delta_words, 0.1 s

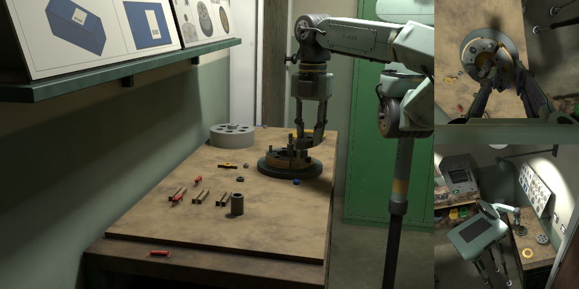R 217 284 1082, 0 100 0, 87 0 -49, 30. Camera 1244, 0 27 96, 100 1 0

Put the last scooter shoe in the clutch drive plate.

R left 1 tipaway 0 close 9
